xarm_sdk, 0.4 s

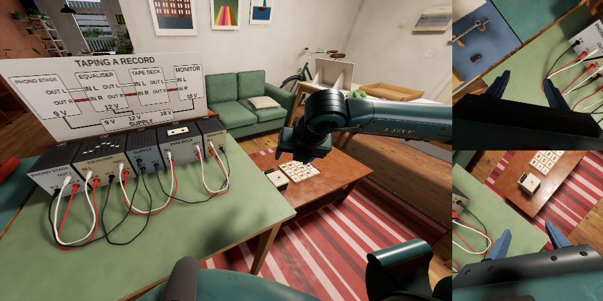R 407 -287 180, 40 -20 -90, -47 -88 -1, 70. L 317 458 179, 27 34 -90, 79 -62 0, 70. Base. Camera 113 -19 479, 77 -17 -62, -22 -98 0
right.set_servo_cartesian([407.0, -287.5, 180.1, -179.2, -26.4, -28.4])
right.set_gripper_position(542)
left.set_servo_cartesian([316.7, 457.9, 178.6, -179.8, -25.8, 51.8])
left.set_gripper_position(544)
base.move(0.0, 0.0, 0.0)

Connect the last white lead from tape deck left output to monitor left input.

finish()
